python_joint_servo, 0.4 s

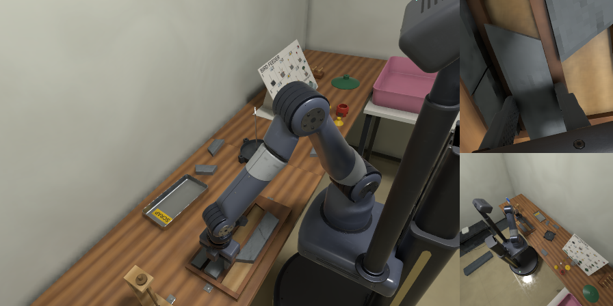R joints -55 39 95 -9 41 152, 331 352 42, 13 1 -99, -99 1 -13, 44. Torso joints 464. Base. Camera -21 684 866, 47 -60 -64, -83 -55 -10
arm.servo_j([-0.965, 0.679, 1.666, -0.151, 0.723, 2.652])
arm.gripper.move(0.044)
torso.move(0.464)
base.move(0.000, 0.000, 0.000)

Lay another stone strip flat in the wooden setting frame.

arm.servo_j([-0.913, 0.724, 1.602, 0.000, 0.803, 2.488])
arm.gripper.move(0.034)
